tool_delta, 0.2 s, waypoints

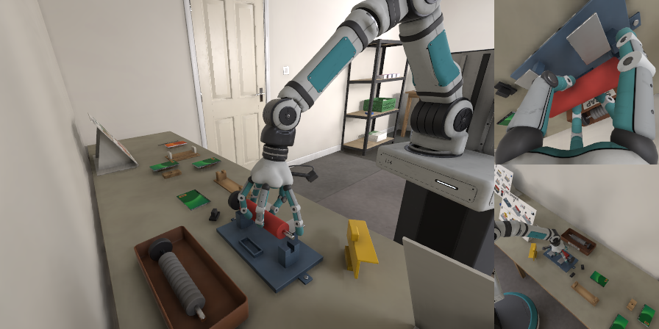R 27 334 498, -18 98 -13, -80 -22 -56, 47, tips 0 -17 146, 89 -29 145, 22 31 146, -22 32 146, -89 -29 145. Base. Camera 421, -2 36 93, 100 6 0

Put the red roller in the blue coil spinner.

R501495511499496500486t500533474i500500500m487469485r515471485l499500500 B500500500
